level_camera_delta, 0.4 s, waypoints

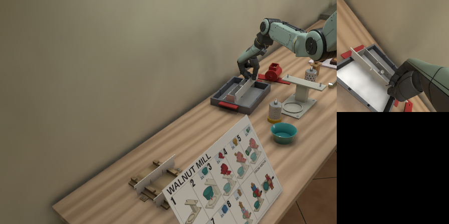R 312 759 1406, 24 97 3, -83 19 53, 0, tips 20 47 148, 27 64 147, 6 62 145, -13 49 80. Base. Camera 1692, -5 54 84, 100 9 0

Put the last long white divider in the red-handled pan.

R499513498500500500500t503521492i500490496m501492496r500500500 B500500500
